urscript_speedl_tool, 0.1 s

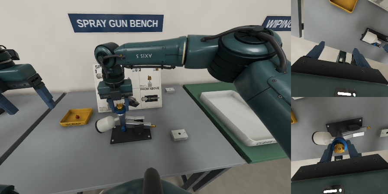R -104 278 294, 0 100 -1, 98 0 19, 44. L -345 200 220, 0 100 0, 97 0 24, 91. Base. Camera 457, 0 59 80, 100 0 0

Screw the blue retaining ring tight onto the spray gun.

speedl(in_tool([-0.001, 0.007, 0.000, 0.00, 0.07, 1.94]), a=5) # right
rq_move(177) # right
speedl(in_tool([0.000, 0.000, 0.000, 0.00, 0.00, 0.00]), a=5) # left
rq_move(45) # left
set_base([0.000, 0.000, 0.00])
